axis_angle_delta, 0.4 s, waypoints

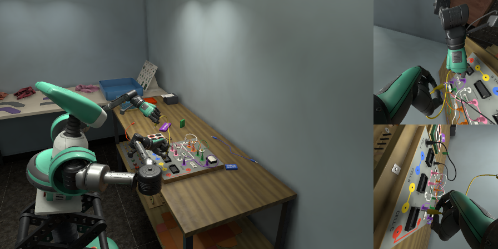R 548 -7 910, 66 -41 -64, 53 85 1, 0, tips 16 37 104, 19 55 108, 7 45 62, -10 42 56, -22 42 51. L 535 114 1058, 61 -11 -78, -8 98 -20, 0, tips 20 -35 107, 19 -55 108, 7 -45 62, -10 -43 55, -22 -42 51. Base. Camera 123 -1205 1667, 37 83 -41, 91 -41 0

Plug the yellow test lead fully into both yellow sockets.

right position: -0.7 -0.9 -2.8; rotation: 0.01 0.56 -0.83 0.7; thumb: 0.4 1.7 -0.9; index: 0.3 -1.8 -1.2; middle: 0.0 0.0 0.0; ring: 0.0 -0.1 0.1; little: 0.0 0.0 0.0
left position: -0.2 1.6 -4.3; rotation: 0.49 -0.55 -0.67 16.9; gripper: 0.0; thumb: 0.0 -0.8 -0.4; index: 0.2 0.8 -0.5; middle: 0.0 0.1 0.1; ring: 0.0 0.0 0.0; little: 0.1 0.1 0.1
base: 0.0 0.0 0.0
